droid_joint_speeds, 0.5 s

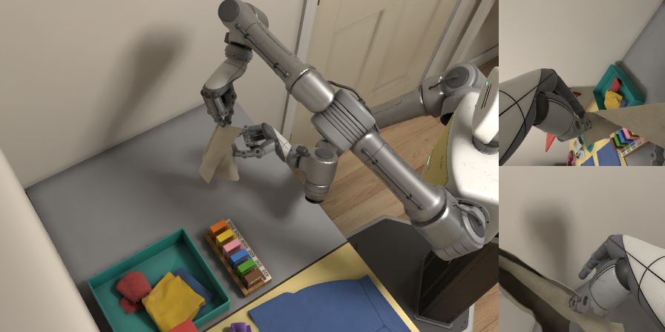R joints 48 2 -55 104 -39 -103 146, 643 72 198, 89 41 -21, 42 -91 0, 19, tips 15 27 134, 17 76 135, 7 47 80, -11 44 71. L joints 128 22 -119 43 -83 115 -115, 663 117 360, -36 41 -84, -60 -79 -12, 0, tips 18 -45 133, 18 -58 134, 7 -49 67, -11 -46 60. Torso joints 576. Base. Camera 452 919 1504, 9 -52 -85, -96 -26 6

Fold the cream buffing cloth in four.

[-0.01, 0.04, 0.03, 0.00, 0.03, 0.05, 0.00, 0.83, 0.000, 0.003, 0.000, 0.000, 0.000, 0.000, 0.000, 0.000, 0.000, 0.000, 0.000, 0.000, 0.00, 0.00, 0.00, 0.00, 0.00, 0.00, 0.00, 1.00, 0.000, 0.000, 0.000, 0.000, 0.000, 0.000, 0.000, 0.000, 0.000, 0.000, 0.000, 0.000, 0.001, 0.000, 0.000, 0.000]
